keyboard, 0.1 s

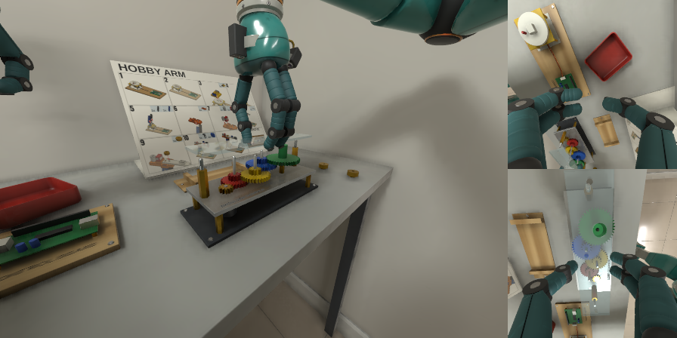R 9 41 274, 1 100 -1, 66 -1 -75, 47, tips 0 -30 148, 12 34 149, -12 34 149. L -313 -15 220, 0 100 0, -32 0 95, 26, tips 0 22 129, 12 -21 131, -12 -21 131. Base. Camera 937, 0 34 94, 100 0 0

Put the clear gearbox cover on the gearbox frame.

R> f1 x15
